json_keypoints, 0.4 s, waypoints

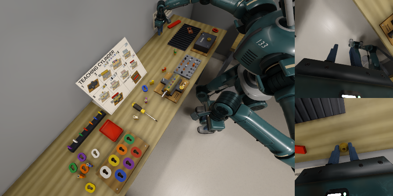R 570 -459 70, 1 1 -100, 47 89 1, 26. L 346 378 222, 0 0 -100, 0 -100 0, 36. Base. Camera 556 572 823, 9 -46 -88, -100 -7 -7
{"right": {"points": [568.8, -459.7, 189.8, 559.6, -479.7, 69.5, 581.2, -438.5, 70.0]}, "left": {"points": [346.1, 377.0, 342.4, 346.3, 349.4, 222.2, 346.1, 405.7, 222.5]}, "base": [0.0, 0.0, 0.000]}

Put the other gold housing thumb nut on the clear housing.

{"right": {"points": [556.8, -415.8, 268.0, 554.7, -424.1, 147.9, 562.5, -405.7, 148.2]}, "left": {"points": [345.9, 377.0, 342.4, 346.1, 349.5, 222.2, 346.0, 405.7, 222.5]}, "base": [0.1, 0.2, 0.000]}
